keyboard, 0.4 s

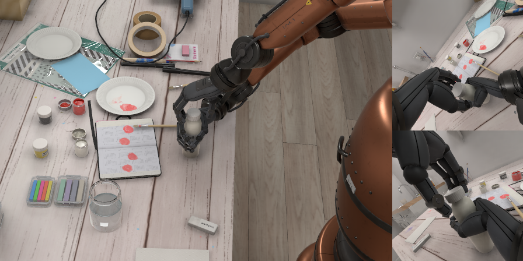R 58 1045 1041, 2 18 -98, -100 0 -2, 0, tips 13 35 101, 18 42 102, 5 37 100, -10 38 99. L 63 987 1083, 1 100 0, 100 -1 1, 45, tips 12 -10 104, 18 -68 105, 4 -68 105, -10 -68 102. Camera 1111, 4 69 72, 100 -6 0

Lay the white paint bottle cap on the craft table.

L> d1 r1 w1 e35 x1 thumb 0 -1 0 index 0 1 0
